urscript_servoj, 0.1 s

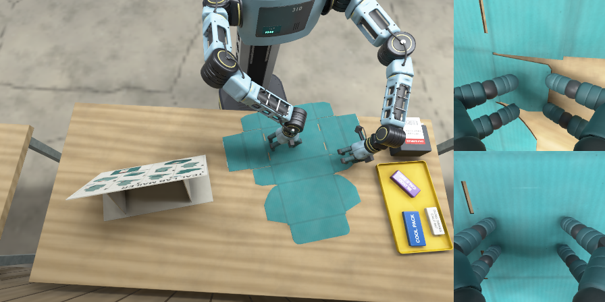R joints 104 13 -123 83 109 -63 -29, 494 -47 795, 0 0 -100, 0 100 0, 70, tips 19 -44 130, 19 42 129, -19 42 129, -19 -44 129. L joints 86 29 -102 53 112 -71 -70, 608 185 798, 1 -29 -96, 0 96 -29, 24, tips 19 23 112, 19 -18 109, -19 -18 109, -19 23 112. Torso joints 607. Base. Camera 839 -349 1857, -32 6 -95, 19 98 0
servoj([1.8161, 0.2310, -2.1544, 1.4535, 1.9048, -1.0962, -0.5002]) # right
rq_move(96) # right
set_thumb([0.019, -0.044, 0.130]) # right
set_index([0.019, 0.042, 0.129]) # right
set_middle([-0.019, 0.042, 0.129]) # right
set_ring([-0.019, -0.044, 0.129]) # right
servoj([1.5084, 0.4975, -1.7773, 0.9216, 1.9501, -1.2350, -1.2262]) # left
rq_move(200) # left
set_thumb([0.019, 0.023, 0.112]) # left
set_index([0.019, -0.018, 0.109]) # left
set_middle([-0.019, -0.018, 0.109]) # left
set_ring([-0.019, 0.023, 0.112]) # left
set_torso([0.607])
set_base([0.000, 0.000, 0.0000])

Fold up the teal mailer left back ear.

servoj([1.8008, 0.2274, -2.1622, 1.4464, 1.8981, -1.0828, -0.5021]) # right
rq_move(94) # right
set_thumb([0.019, -0.042, 0.130]) # right
set_index([0.019, 0.045, 0.130]) # right
set_middle([-0.019, 0.044, 0.129]) # right
servoj([1.5508, 0.4910, -1.7576, 0.9517, 1.9734, -1.2655, -1.1850]) # left
rq_move(211) # left
set_thumb([0.019, 0.017, 0.109]) # left
set_index([0.019, -0.018, 0.110]) # left
set_middle([-0.019, -0.018, 0.110]) # left
set_ring([-0.019, 0.017, 0.109]) # left
set_base([0.000, 0.000, -0.0003])
